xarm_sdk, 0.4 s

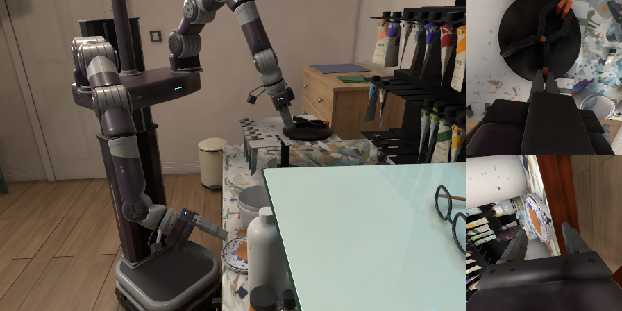R 619 -215 809, 72 51 -47, -40 -26 -88, 70. L 535 223 1004, 24 25 -94, 72 -70 0, 9. Camera 1157 -685 1370, -64 65 -40, 73 69 -4
right.set_servo_cartesian([619.2, -215.2, 808.9, -118.3, 0.9, -55.1])
right.set_gripper_position(633)
left.set_servo_cartesian([534.6, 223.4, 1004.4, 179.9, -20.3, 45.7])
left.set_gripper_position(81)

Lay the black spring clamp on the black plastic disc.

right.set_servo_cartesian([619.3, -215.4, 809.1, -118.3, 0.8, -55.1])
right.set_gripper_position(850)
left.set_servo_cartesian([533.5, 222.1, 993.4, 179.9, -19.5, 45.7])
left.set_gripper_position(0)
